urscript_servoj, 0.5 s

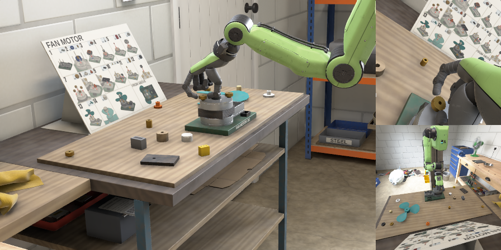R joints 15 12 100 -80 20, 559 -255 99, 0 0 -100, 94 -33 0, 9, tips 10 30 107, 29 64 109, 6 44 70, -10 42 62. Torso joints 790. Base. Camera 187 1241 491, 26 -92 -29, -97 -26 -4
servoj([0.2642, 0.2090, 1.7475, -1.3962, 0.3449])
rq_move(231)
set_thumb([0.010, 0.030, 0.107])
set_index([0.029, 0.064, 0.109])
set_middle([0.006, 0.044, 0.070])
set_ring([-0.010, 0.042, 0.062])
set_torso([0.790])
set_base([0.000, 0.000, 0.0000])

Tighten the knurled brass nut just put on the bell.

servoj([0.2643, 0.2101, 1.7434, -1.3939, 0.3436])
rq_move(255)
set_thumb([0.011, 0.038, 0.105])
set_index([0.025, 0.054, 0.106])
set_middle([0.006, 0.044, 0.069])
set_base([0.000, 0.000, -0.0004])
